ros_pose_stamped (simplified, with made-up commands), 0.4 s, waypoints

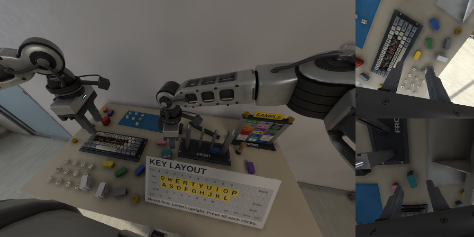R 377 107 160, -1 -1 -100, -97 -24 1, 44. L 308 354 261, 1 -1 -100, -94 -33 0, 44. Base. Head 14 45. Camera 119 21 553, 69 18 -71, 25 -97 0
right_pose: {position: {x: 0.3767, y: 0.1071, z: 0.1604}, orientation: {x: 0.788, y: -0.616, z: -0.001, w: 0.006}}
right_gripper: {position: 0.0444}
left_pose: {position: {x: 0.3083, y: 0.3539, z: 0.2613}, orientation: {x: 0.816, y: -0.578, z: 0.006, w: 0.004}}
left_gripper: {position: 0.0438}
base: {forward: 0.0000, left: 0.0000, turn_left: 0.000}
head: {pan: 0.251, tilt: 0.785}

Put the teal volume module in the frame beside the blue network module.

right_pose: {position: {x: 0.3839, y: 0.1391, z: 0.1112}, orientation: {x: 0.812, y: -0.584, z: 0.000, w: 0.000}}
left_pose: {position: {x: 0.2994, y: 0.3795, z: 0.2603}, orientation: {x: 0.820, y: -0.572, z: 0.002, w: 0.001}}
base: {forward: 0.0001, left: 0.0001, turn_left: 0.000}
